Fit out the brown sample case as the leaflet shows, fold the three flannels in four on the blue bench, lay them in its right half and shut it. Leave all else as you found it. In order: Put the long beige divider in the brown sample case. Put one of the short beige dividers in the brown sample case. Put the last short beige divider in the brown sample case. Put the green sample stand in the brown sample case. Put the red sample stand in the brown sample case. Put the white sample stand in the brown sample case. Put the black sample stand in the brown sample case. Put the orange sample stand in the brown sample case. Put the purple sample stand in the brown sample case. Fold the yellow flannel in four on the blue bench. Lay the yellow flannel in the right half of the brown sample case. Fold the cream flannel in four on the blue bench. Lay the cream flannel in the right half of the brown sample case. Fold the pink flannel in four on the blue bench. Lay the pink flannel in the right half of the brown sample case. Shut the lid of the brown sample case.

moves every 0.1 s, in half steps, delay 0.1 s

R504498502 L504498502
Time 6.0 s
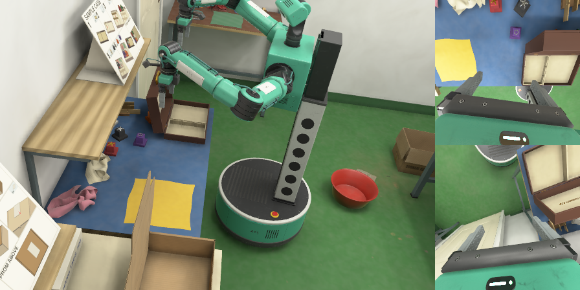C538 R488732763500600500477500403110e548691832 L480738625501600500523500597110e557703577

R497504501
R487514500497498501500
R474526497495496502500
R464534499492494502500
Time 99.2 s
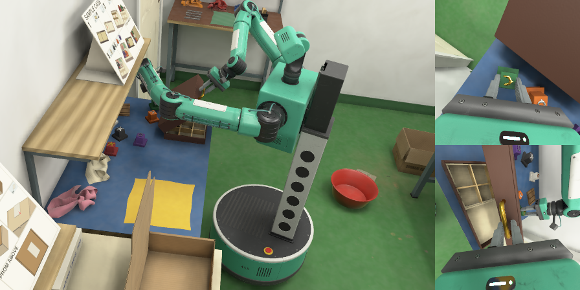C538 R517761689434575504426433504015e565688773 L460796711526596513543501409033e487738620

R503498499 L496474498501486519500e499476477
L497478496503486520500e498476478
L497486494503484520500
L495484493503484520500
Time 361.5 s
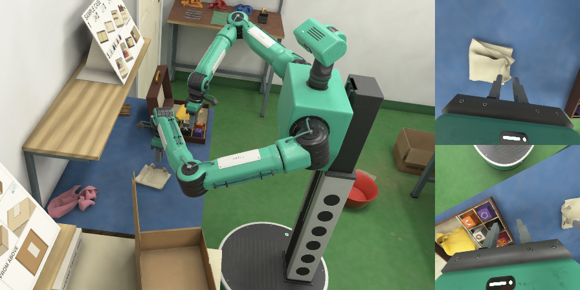C538 R510777638500600496470497405039e549683715 L477790588495600501525500597025e515734501

R471496448502498501500 L481480426502500508500
R472498446502498501500 L479480425502500508500
R470500445e455498449 L479484425502500508500
R470504445e455500444 L479484425502502508500
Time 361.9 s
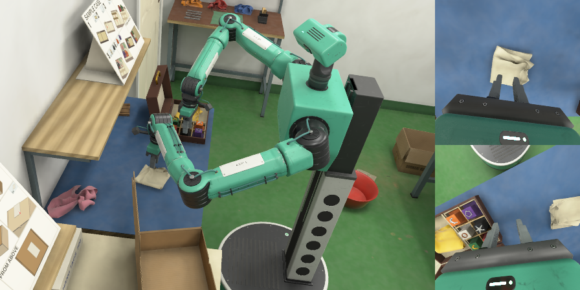C538 R504777629500600498471498404039e542683707 L473787575490599503525500597025e517732490

R472504446502498501500 L479486425502502508500
R472506446 L478486427502500508500
R472506446502500501500 L478488427502500508500
R472508446502500501500 L474490429503502511500
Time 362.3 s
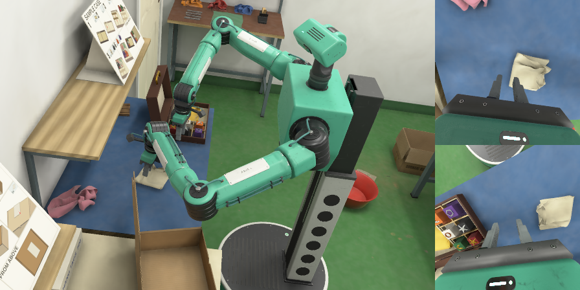C538 R497778617500600499472499404039e533684696 L468784559484599505526499597025e522730476

R474508447 L470490429502502513500e526488448
R474510447 L466490432503502515500e526488452
R473508449502498501500 L462490436505502516500e526492455
R473510449 L459492437505502516500e525494461
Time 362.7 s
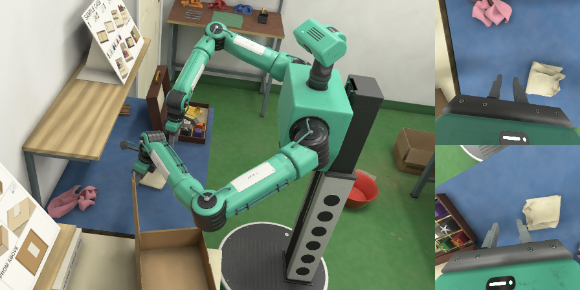C538 R490781604501600500473500404039e525687681 L460782542473596508528499596025e529727462

R473510449 L453490436503502515500
R475512450502500501500 L450490437503504515500
R475514450 L448492440505502516500
R475514450502498501500 L451492444506502514500
